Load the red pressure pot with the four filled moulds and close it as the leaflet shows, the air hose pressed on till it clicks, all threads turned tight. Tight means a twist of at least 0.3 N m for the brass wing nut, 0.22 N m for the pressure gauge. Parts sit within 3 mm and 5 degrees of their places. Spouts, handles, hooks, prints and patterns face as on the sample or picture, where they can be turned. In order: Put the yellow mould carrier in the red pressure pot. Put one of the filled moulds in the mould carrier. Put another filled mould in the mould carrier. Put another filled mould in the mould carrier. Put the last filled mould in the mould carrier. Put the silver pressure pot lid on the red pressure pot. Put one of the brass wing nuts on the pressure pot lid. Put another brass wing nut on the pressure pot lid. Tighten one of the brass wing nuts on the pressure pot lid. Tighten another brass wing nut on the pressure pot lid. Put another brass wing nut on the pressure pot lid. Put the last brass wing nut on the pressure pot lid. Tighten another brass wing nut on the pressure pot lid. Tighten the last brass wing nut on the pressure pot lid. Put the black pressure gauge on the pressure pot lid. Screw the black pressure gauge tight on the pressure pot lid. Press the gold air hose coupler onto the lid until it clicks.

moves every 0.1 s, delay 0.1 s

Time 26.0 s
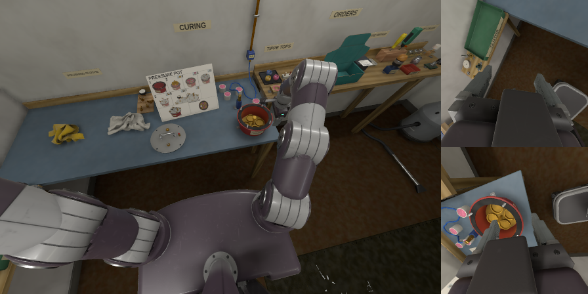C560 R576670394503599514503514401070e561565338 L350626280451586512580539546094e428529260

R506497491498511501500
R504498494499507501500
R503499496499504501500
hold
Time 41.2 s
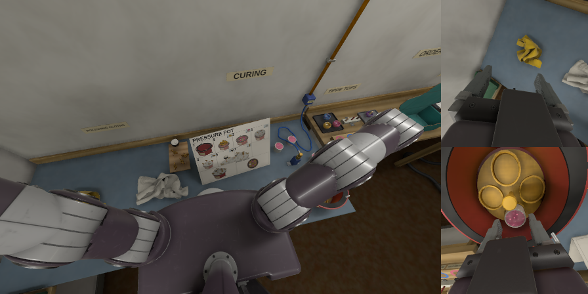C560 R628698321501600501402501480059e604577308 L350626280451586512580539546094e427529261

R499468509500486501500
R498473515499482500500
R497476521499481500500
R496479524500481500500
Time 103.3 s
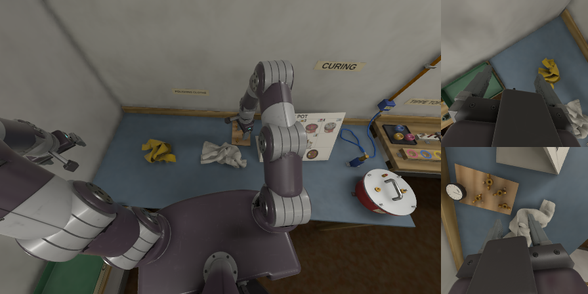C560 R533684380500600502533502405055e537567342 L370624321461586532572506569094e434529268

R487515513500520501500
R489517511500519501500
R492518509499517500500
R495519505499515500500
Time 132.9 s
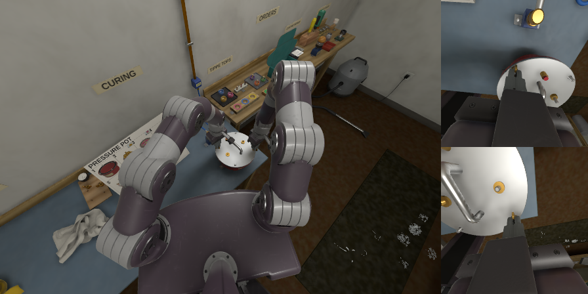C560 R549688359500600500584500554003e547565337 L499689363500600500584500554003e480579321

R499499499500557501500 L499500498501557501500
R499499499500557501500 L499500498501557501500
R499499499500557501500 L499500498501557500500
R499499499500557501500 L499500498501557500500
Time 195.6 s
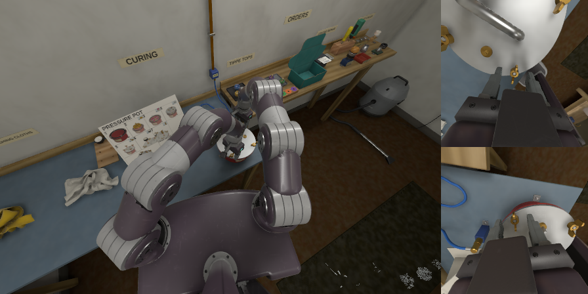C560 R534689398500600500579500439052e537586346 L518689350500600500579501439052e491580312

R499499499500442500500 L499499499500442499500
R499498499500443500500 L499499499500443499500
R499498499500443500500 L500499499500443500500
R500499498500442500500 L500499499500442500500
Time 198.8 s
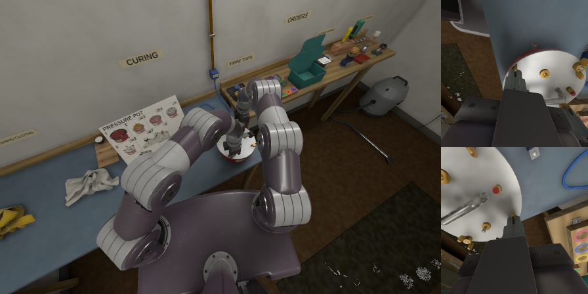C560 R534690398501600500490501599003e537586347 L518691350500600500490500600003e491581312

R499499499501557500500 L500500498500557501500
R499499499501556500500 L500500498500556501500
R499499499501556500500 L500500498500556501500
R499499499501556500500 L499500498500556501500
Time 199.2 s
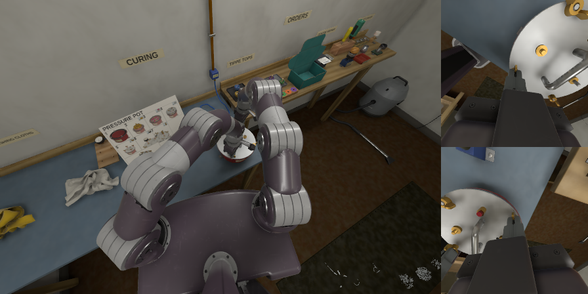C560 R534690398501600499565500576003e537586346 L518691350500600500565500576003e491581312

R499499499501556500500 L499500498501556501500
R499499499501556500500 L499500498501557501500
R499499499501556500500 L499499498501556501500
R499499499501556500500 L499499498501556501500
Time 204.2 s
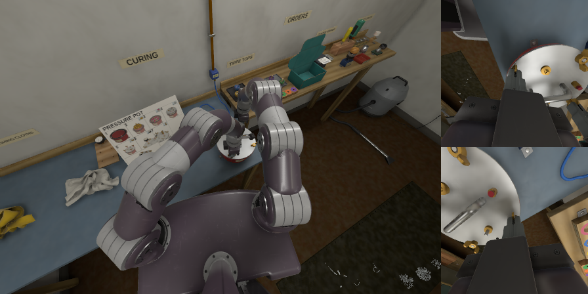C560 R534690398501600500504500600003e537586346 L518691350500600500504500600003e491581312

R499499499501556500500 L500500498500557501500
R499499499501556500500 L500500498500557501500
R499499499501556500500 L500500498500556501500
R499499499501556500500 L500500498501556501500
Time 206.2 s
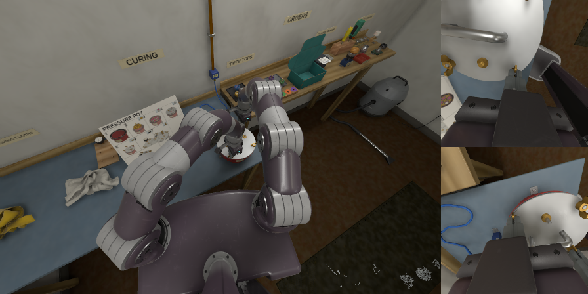C560 R534690398500600499542499409003e537587346 L518691350500600500542500409003e491581312

hold
L499499497
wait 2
R499499499501506500500 L499499497500507500500
R499499499501510500500 L499499497500511501500
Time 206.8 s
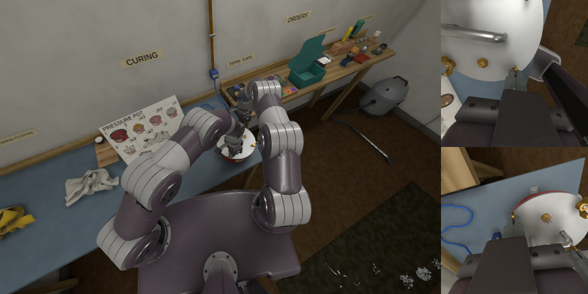C560 R534690398500600499542499409003e537586346 L518691350500600501542500409003e491581312

R499499499500509500500
R499499499500506499500 L499499497499505500500
L499499497499504500500
hold
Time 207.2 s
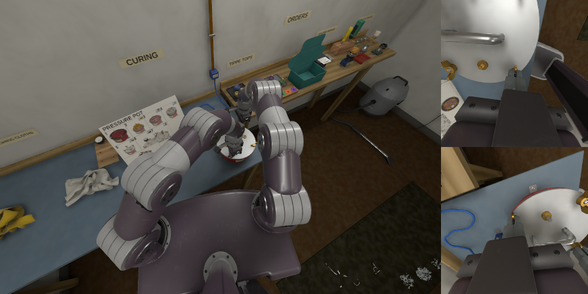C560 R534690398500600499535499406003e537586346 L518691349500600500535500406003e491581312

R499499499501502500540 L499499497500503501540
R499499499501502500540 L499499497500503501540
R499499499500502500540 L499499499500502500529
R499499499500502499516
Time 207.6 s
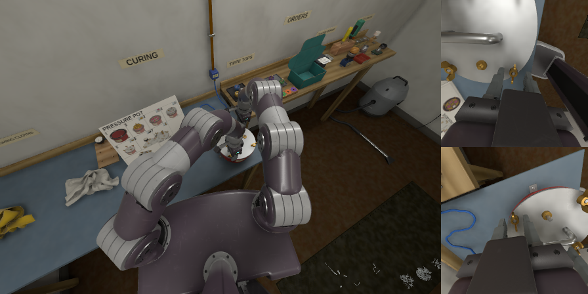C560 R534690398500600500534500406045e537586346 L518691349499600501533501406043e492581312

hold
hold
hold
hold
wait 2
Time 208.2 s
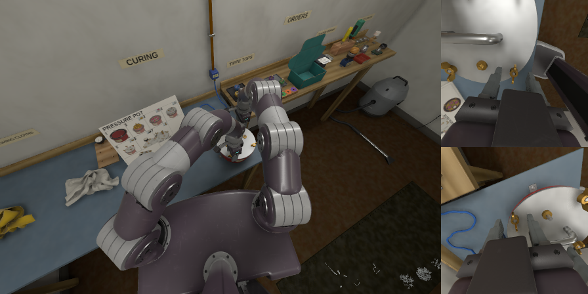C560 R534690398501600500532500405052e537586346 L518691349500600500532500405053e491581312

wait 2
R499499498500497500500 L500499499500498500500
R499499498500495500460 L500499499500496500460
R500499499500497500460 L499499499500496500460
R500499499500499500460 L499499500500498500460
L499499499500500500486
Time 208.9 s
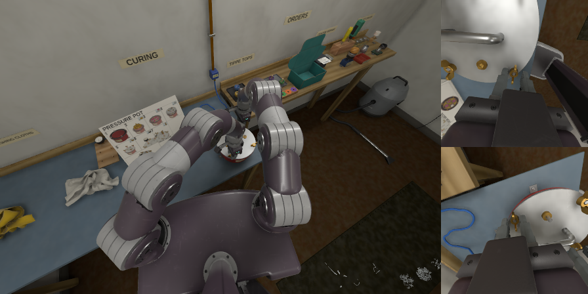C560 R534690398501600500536500407012e537587346 L518691349499600500536500407014e492581312

hold
hold
R499498499500499500500 L500499499500499500500
R499498499500494500500 L500499499500494500500
R499498499500490500500 L500499499500490499500
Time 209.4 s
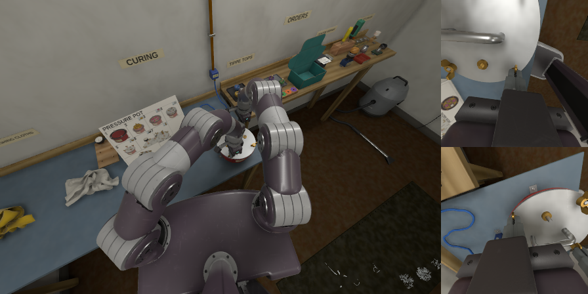C560 R534690398501600500536499407003e537587346 L518691350499600500536500407003e492581312

R499498499500490500500 L500499499500491500500
hold
hold
R499498499500502500500 L500499499501501499500
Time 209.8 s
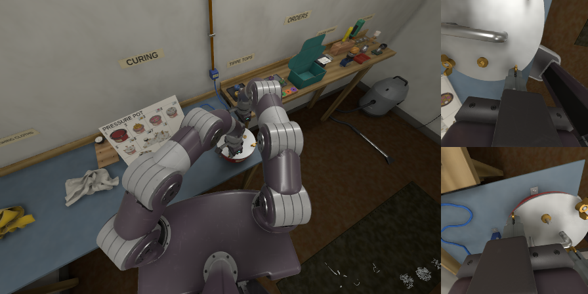C560 R534690398501600500544499410003e537587346 L518691350499600500543500410003e492581312

R499498499501506500500 L500499499501504499500
L500499499500505499500
hold
R499498499500503500500
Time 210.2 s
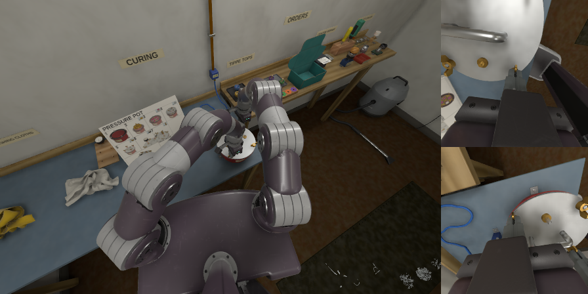C560 R534690398500600500542500409003e537586346 L518691350499600500542500409003e491581312

hold
hold
R499498499500503500540 L500499499501502500540
R499498499500503500540 L500499499501502500540
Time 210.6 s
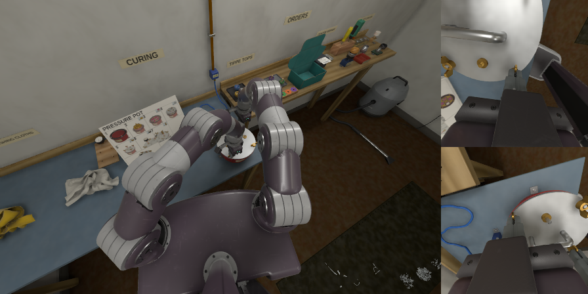C560 R534690398500600500541500409003e537587346 L518691350500600500541500409003e491581312

R499499499500502500538 L500499499500502500540
L499499498500501500516
hold
hold
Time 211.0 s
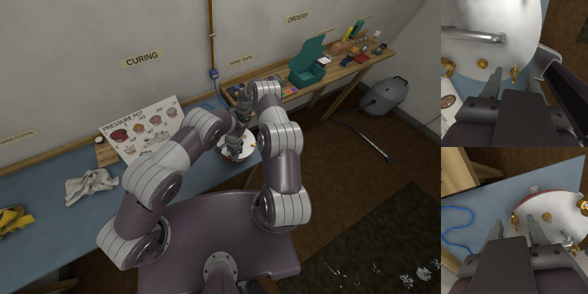C560 R533690398500600500539500408053e537587346 L518691349499600500540500408052e492581312

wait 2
R500491498 L499492499
R500483498 L499482499
R499474499501499500500 L497467500502498499500
R499468499502498500500 L494456501503496498500
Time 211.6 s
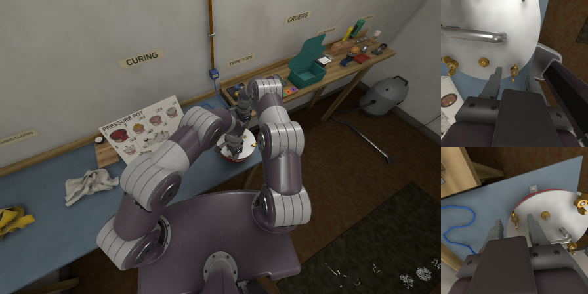C560 R534687398500600500539500408053e537584345 L518688349500600500539500408052e491578311

R499466500505496500500 L485452506505494496500
R501468501508493500513 L475455510507491494500
R503466503511490500500 L466459514509489494500
R506462505513488499500 L461463516509489495500
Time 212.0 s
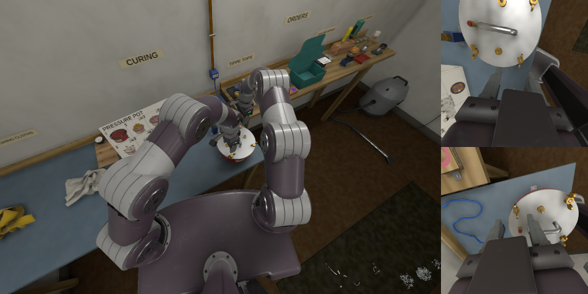C560 R534674398500600507544506411059e537573341 L513669353505600508547504412052e483563306

R510459506514488498500 L458466517510489496500
R512460505513488497500 L457468518510489496500
R511463504512489497500 L455471518510489496500
R511466504512490497500 L453475518510489497500
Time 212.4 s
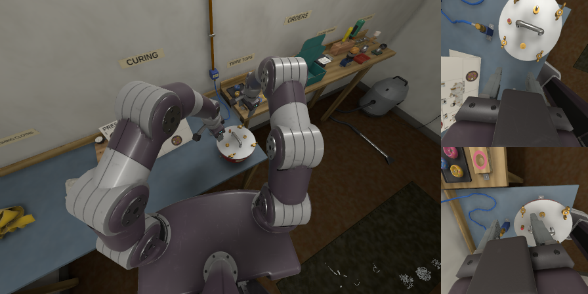C560 R538659401499597526560521422066e540559332 L497655360510597523561512422052e470551301

R509471503510492497500 L454479518510490498500
R507477501507494497500 L457481517510490499500
R505484501505496497500 L463484514508492500500
R504490500503498498500 L470487511506494500500
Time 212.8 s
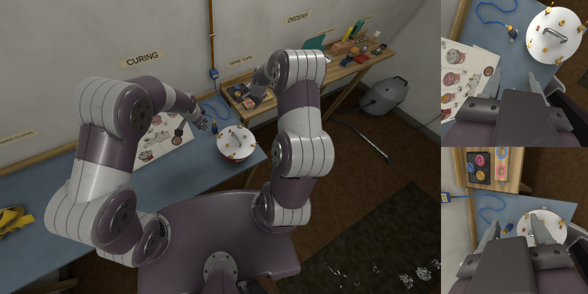C560 R542647402499592539569529434066e543551325 L479646368510592538572519433052e461546296

L480491508504496500500
L487495504503497500500
hold
L497499499
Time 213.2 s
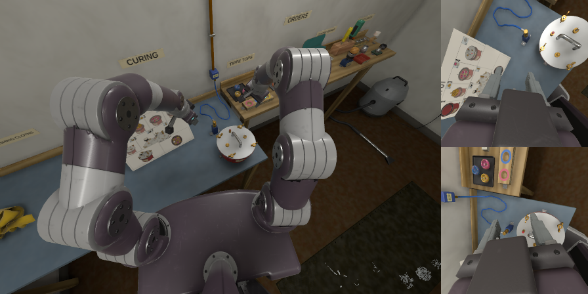C560 R543644403500591542571529436066e543550323 L470642372508589544576523440052e457544295

L499499499
hold
hold
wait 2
R500499499501499500500
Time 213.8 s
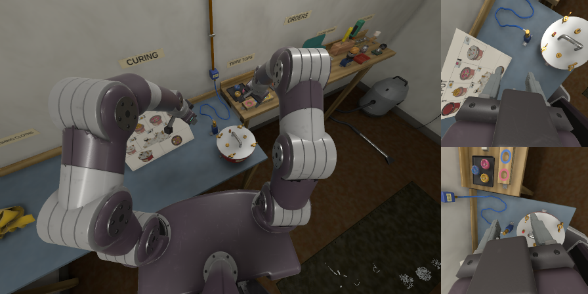C560 R543644403500591542571529436066e543550323 L469642372508589544577523440052e457544295

hold
R500499499500500500500
hold
hold
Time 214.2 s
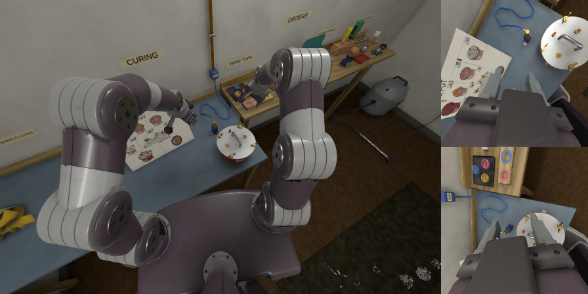C560 R543644403500591542572529437066e543550323 L469642372508589544577523440052e457544295

B501502502
B504507508
B509515517
B514524527
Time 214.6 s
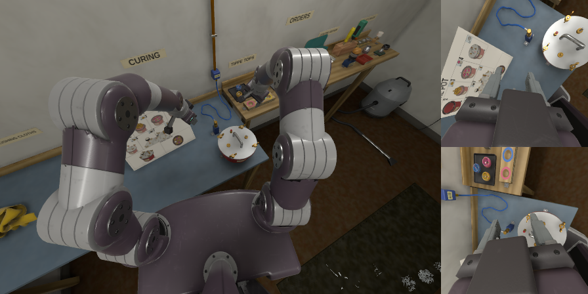C560 R543644403500591542571530437066e543550323 L469642372507589545576524440052e456544295

B518532537
B521539545
B524546552
B527552558
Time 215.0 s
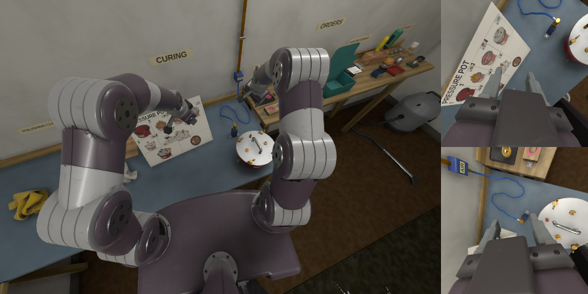C560 R542645403500591542571529437066e546550322 L469642372508589544577523440052e459545294

B530557564
B531560569
B532563572
B533564573
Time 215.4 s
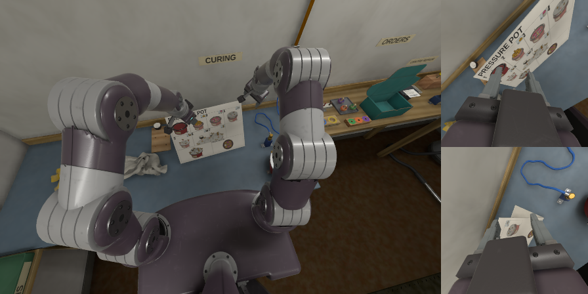C560 R543645403500591542571529436066e548550320 L469642372508589544577523440052e461544294

B533565573
B532564572
B531562570
B530558566
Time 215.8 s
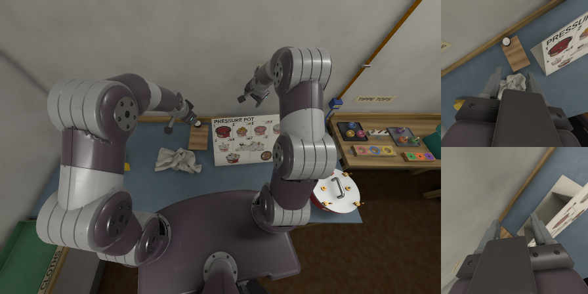C560 R543645402500591542571529436066e548550320 L470642372508589544577523440052e461544294

B528554561
B526548555
B523541547
B519535540
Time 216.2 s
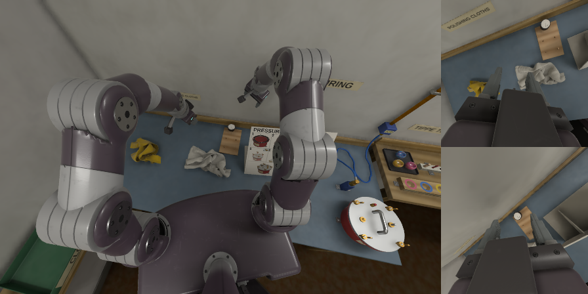C560 R544644402500591542572529436066e548550321 L470642372508589544577523440052e461544294

B515527531
B511519522
B506511513
hold
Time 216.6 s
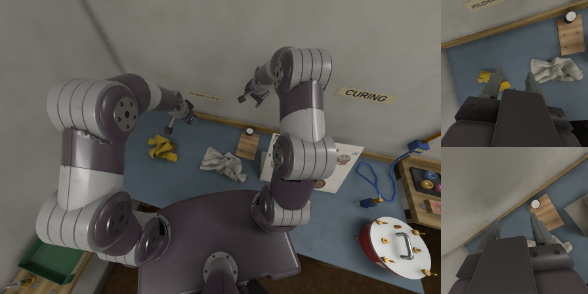C560 R544644402500591542572529436066e546550322 L470642372508589544577523440052e459544294

hold
hold
hold
hold
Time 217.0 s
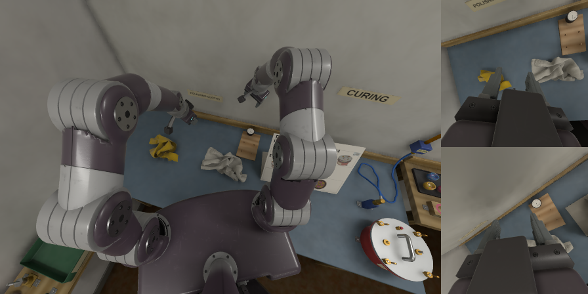C560 R543644403500591542571529436066e542550324 L469642372508589545576523440052e456544295

hold
hold
hold
hold
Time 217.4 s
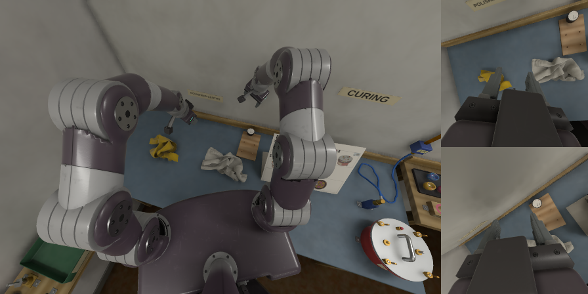C560 R543645403500591542571529436066e543550323 L470642372508589544577523440052e457544295

hold
R501507498498499499500
R503518496496497498500
R507533492493494497500
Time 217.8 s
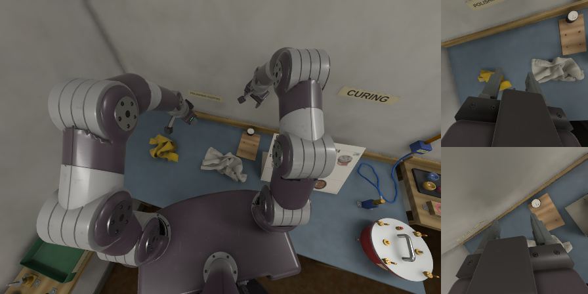C560 R544647403500592540572527437066e543551324 L469642372508589544577523440052e457544295

R510545489490491496500
R512553488487489496500
R513554490487489496500
R514554495487489497500
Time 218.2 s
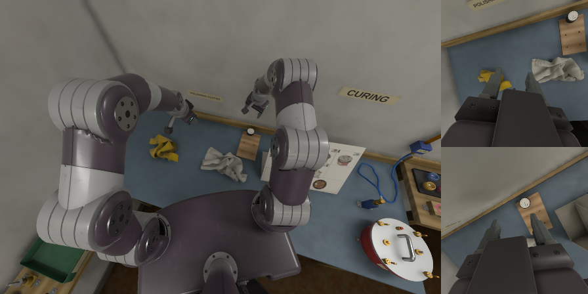C560 R548666399500597525581514444066e545561333 L469642372508589544577523440052e457544295

R514553500488489498500
R513551504488489498500
R511547505489490499500
R507540503492492500500
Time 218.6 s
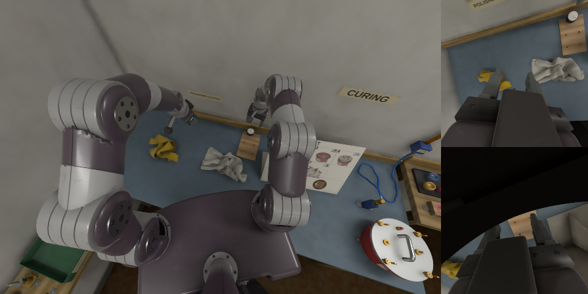C560 R553688399500600507590503456066e549580344 L469642372508589545577523440052e457544295

R503531501495495500500
R501520499
R499511499
R499505499
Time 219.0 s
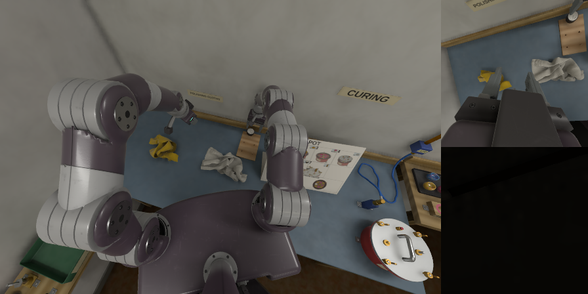C560 R555700400500600500592500462066e550596348 L469642372508589544577523440052e457544294

hold
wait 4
R499498499
hold
hold
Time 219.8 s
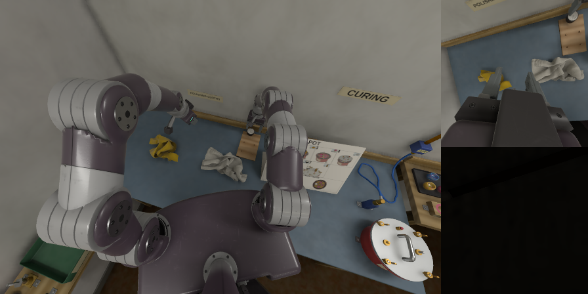C560 R555701400500600500592500461066e550598349 L469642372508589544577523440052e457544295

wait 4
R498498499500497500500
R496498500500495500500
R493498500500493500500
R492500500500491500500
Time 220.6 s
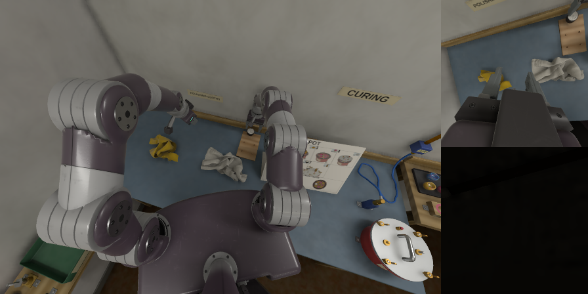C560 R554701401500600500594500466066e550598349 L469642372508589544577523440052e457544295

R494508500500493500500
R496516499500496500500
R498521498
R499520499
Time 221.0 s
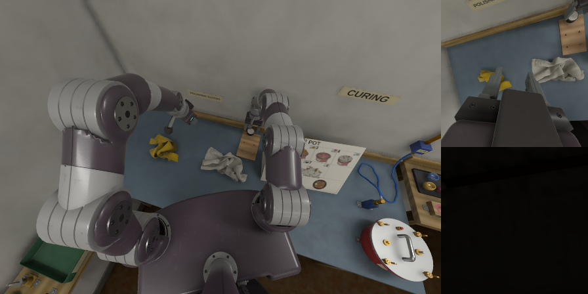C560 R552706401500600500597500474066e548601349 L470642372508589544577523440052e457544295

R500515499
R500509499
hold
R499500498
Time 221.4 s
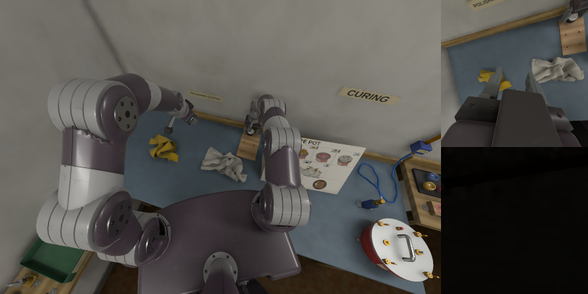C560 R552712401500600500597500474066e548608350 L469642372508589544577523440052e457544294

hold
R499499499500500500460
R500499499500500500460
R500499499500500500460
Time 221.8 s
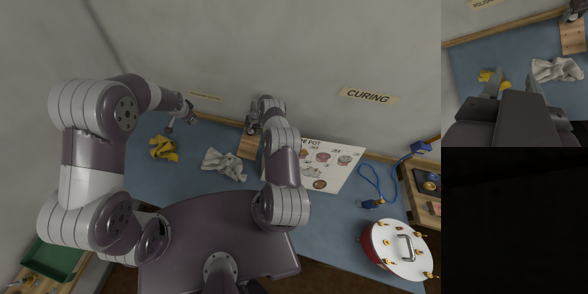C560 R552712401500600500597500474049e548608350 L469642372508589544577523440052e457544295

R500498499500500500490
R500498499500500500490
R500498499500500500490
R499499499
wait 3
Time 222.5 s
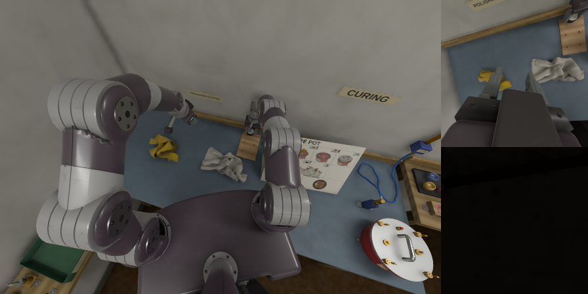C560 R552712401500600499597500474046e548608350 L469642372508589544577523440052e457544295

hold
R500491499
R500481498501500500500
R501467495502500499500
R503456491504500499500
R506449486505501500500
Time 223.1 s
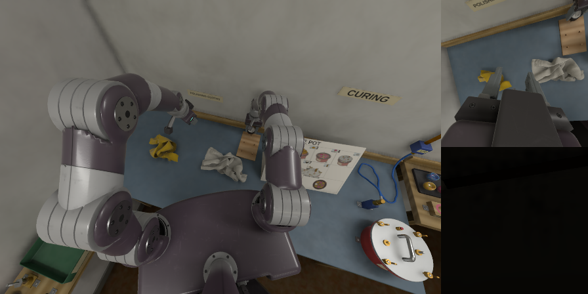C560 R552705400500600501597500474046e548600349 L469642372508589544577523440052e457544294

R509449481505501500500
R512449478505501499500
R513449479506501499500
R515449481506501499500
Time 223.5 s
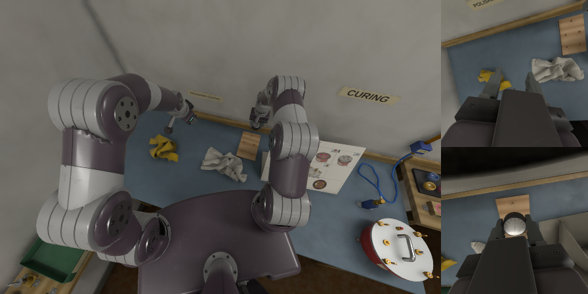C560 R556685394501600510596502473046e550576341 L470642372508589544577523440052e457544295

R517449484505501498500
R519449487505501498500
R520449490505501498500
R519451492505501498500
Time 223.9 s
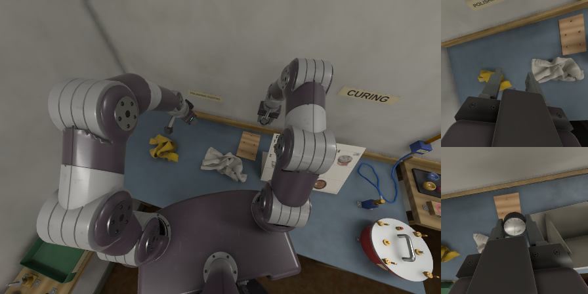C560 R562664387503598519596502472046e552558329 L469642372508589544577523440052e457544295

R518455493505501498500
R515462493504501498500
R512470494503501498500
R508479495
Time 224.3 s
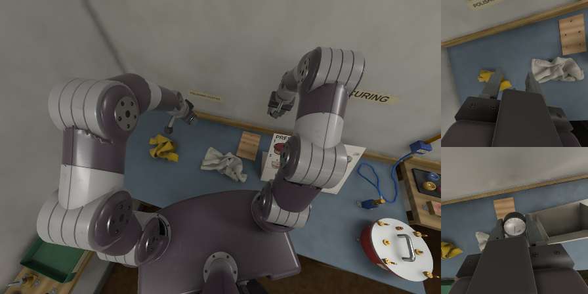C560 R569646384506596526596502471046e554547317 L469642372508589544577523440052e457544295

R505487497501500499500
R502494498
R500497499501500500500
hold
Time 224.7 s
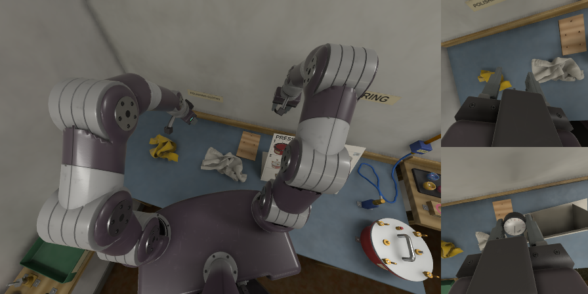C560 R572640383507596527596501471046e554544314 L469642372508589544577523440052e457545295

hold
hold
hold
B498498497
B492492488
